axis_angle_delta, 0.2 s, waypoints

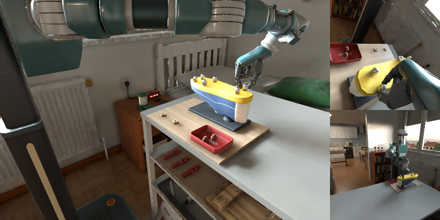R 568 -335 159, 0 0 -100, -62 78 0, 5, tips 15 33 124, 16 60 125, 7 44 67, -10 40 60, -21 40 54. Base. Camera -50 -673 397, 54 71 -45, 79 -62 -4

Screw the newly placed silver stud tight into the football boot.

position: 0.0 -0.1 0.0; gripper: 0.0; thumb: 0.1 1.3 -0.4; index: 0.2 -1.3 -0.5; middle: 0.0 0.0 -0.3; ring: 0.0 0.1 -0.2; little: 0.0 0.1 -0.2
base: 0.0 0.0 0.0
